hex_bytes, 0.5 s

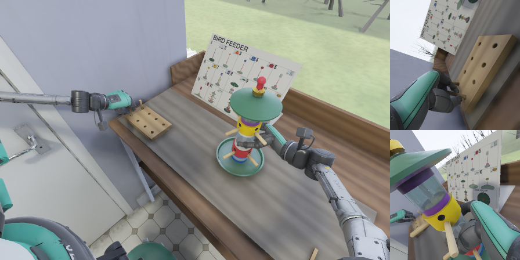R 146 464 387, -89 40 22, 24 0 97, 43, tips 16 17 124, 24 72 125, 7 76 125, -10 43 56, -22 41 51. L -296 537 598, -7 89 45, -83 19 -52, 0, tips 19 -42 123, 19 -63 126, 6 -44 74, -10 -40 66, -21 -39 60. Base. Camera 1538, -1 74 67, 100 1 0

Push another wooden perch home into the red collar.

800800800800800800B5E80080080080080080080080080080080080080080080078473E6037FA8757EAFFF8047F37FD800800800800800800800800800800800800800800800
